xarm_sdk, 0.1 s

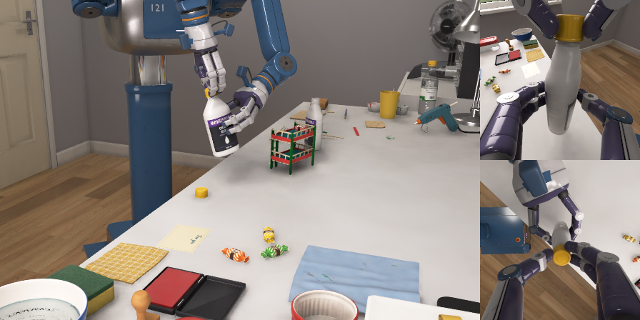R 664 -48 243, 1 24 -97, 100 3 2, 18, tips 0 -18 145, 12 15 145, -12 20 146. L 671 -22 155, 34 -81 -48, -94 -32 -11, 37, tips 0 32 145, 12 -21 146, -12 -22 146. Camera 1765 -480 444, -87 40 -30, 41 91 2
right.set_servo_cartesian([663.7, -48.0, 242.5, 179.0, -13.8, 92.2])
right.set_gripper_position(124)
right.move_thumb(0.0, -18.0, 144.6)
right.move_index(11.5, 14.7, 145.0)
right.move_middle(-11.5, 20.3, 146.2)
left.set_servo_cartesian([670.5, -22.4, 155.3, -167.1, -60.5, -82.2])
left.set_gripper_position(246)
left.move_thumb(0.0, 32.0, 145.5)
left.move_index(11.5, -21.0, 146.3)
left.move_middle(-11.5, -22.2, 146.3)

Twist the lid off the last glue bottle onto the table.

right.set_servo_cartesian([661.8, -49.2, 242.3, 172.3, -11.8, 122.1])
right.set_gripper_position(26)
right.move_thumb(0.0, 1.6, 136.2)
right.move_index(11.5, 2.5, 140.3)
right.move_middle(-11.5, 2.1, 139.8)
left.set_servo_cartesian([670.6, -22.4, 156.2, -167.1, -60.6, -82.3])
left.set_gripper_position(145)
left.move_thumb(0.0, 6.9, 136.6)
left.move_index(11.5, -3.6, 140.8)
left.move_middle(-11.5, -3.8, 140.3)
